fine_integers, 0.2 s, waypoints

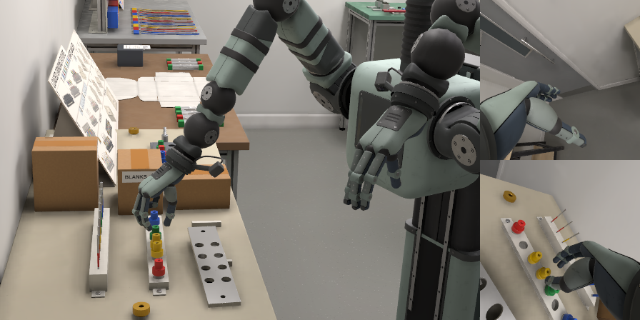R 533 -167 76, -1 1 -100, 99 -10 -1, 26, tips 12 20 105, 20 59 106, 5 59 106, -9 34 55. L 470 382 330, 0 0 -100, -97 -23 1, 81, tips 13 10 103, 18 -89 104, 3 -89 105, -11 -90 102. Base. Camera 1155 1148 718, -49 -80 -33, -86 51 4
53282,-16716,7560,-23234,-21003,23,2615,1220,2002,10492,2012,5863,10560,539,5891,10551,-853,3381,5541,47018,38241,32956,24572,-19482,-17,8060,1262,1028,10332,1774,-8898,10428,336,-8947,10526,-1056,-9014,10208,0,0,0

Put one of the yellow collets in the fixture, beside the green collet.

53291,-16915,7538,-23236,-21002,22,2700,1222,1933,10492,2011,5788,10560,536,5897,10548,-855,3440,5379,47004,38292,32940,24507,-19559,-57,8060,1261,1028,10332,1774,-8898,10428,336,-8947,10526,-1056,-9014,10208,62,42,4
